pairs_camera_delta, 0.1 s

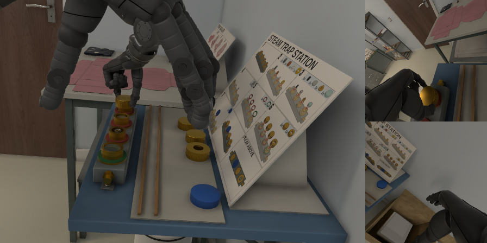R -48 -18 278, -11 90 41, 99 5 16, 96, tips 15 -12 123, 21 106 124, 4 106 125, -13 107 122, -28 104 102. L -147 -60 852, -11 91 41, 74 35 -57, 26, tips 15 -19 124, 15 -74 125, 6 -45 63, -10 -42 56, -22 -42 51. Base. Camera 386, 11 -91 -41

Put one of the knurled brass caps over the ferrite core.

R: position x=+0 y=+0 z=+0 rotation rx=+0.0 ry=+0.0 rz=+0.0 | L: position x=-1 y=+4 z=+2 rotation rx=+0.0 ry=+0.1 rz=+0.0 grip=-15 thumb thumb_x=+1 thumb_y=-19 thumb_z=-4 index index_x=+2 index_y=+18 index_z=-4 middle middle_x=+0 middle_y=+0 middle_z=+0 ring ring_x=+0 ring_y=+0 ring_z=+0 little little_x=+0 little_y=+0 little_z=+0 | base forward=+0 left=+0 turn_left=+0.0
